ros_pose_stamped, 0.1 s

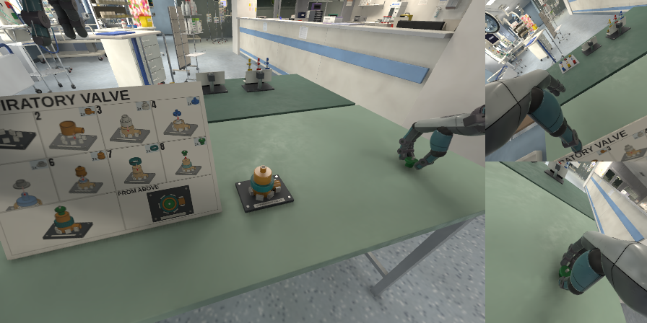R 569 -643 33, 0 0 -100, 98 -21 0, 25, tips 22 35 153, 34 81 155, 9 80 154. L 769 190 355, 0 1 -100, -100 0 0, 119, tips 21 14 152, 30 -130 154, 6 -130 154. Base. Camera 264 -23 382, 76 -21 -62, -27 -96 0
right_pose: {position: {x: 0.5688, y: -0.6434, z: 0.0333}, orientation: {x: -0.777, y: -0.630, z: 0.001, w: 0.002}}
right_gripper: {position: 0.0249}
right_thumb: {thumb_x: 0.0215, thumb_y: 0.0350, thumb_z: 0.1529}
right_index: {index_x: 0.0341, index_y: 0.0805, index_z: 0.1548}
right_middle: {middle_x: 0.0091, middle_y: 0.0802, middle_z: 0.1543}
left_pose: {position: {x: 0.7692, y: 0.1902, z: 0.3554}, orientation: {x: -0.707, y: 0.707, z: 0.002, w: 0.004}}
left_gripper: {position: 0.1190}
left_thumb: {thumb_x: 0.0214, thumb_y: 0.0135, thumb_z: 0.1519}
left_index: {index_x: 0.0299, index_y: -0.1296, index_z: 0.1536}
left_middle: {middle_x: 0.0058, middle_y: -0.1301, middle_z: 0.1545}
base: {forward: 0.0000, left: 0.0000, turn_left: 0.000}

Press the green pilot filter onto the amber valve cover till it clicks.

right_pose: {position: {x: 0.5692, y: -0.6343, z: 0.0495}, orientation: {x: -0.774, y: -0.633, z: 0.001, w: 0.002}}
right_gripper: {position: 0.0100}
right_thumb: {thumb_x: 0.0233, thumb_y: 0.0509, thumb_z: 0.1488}
right_index: {index_x: 0.0327, index_y: 0.0716, index_z: 0.1525}
right_middle: {middle_x: 0.0088, middle_y: 0.0736, middle_z: 0.1516}
base: {forward: 0.0000, left: -0.0001, turn_left: 0.000}
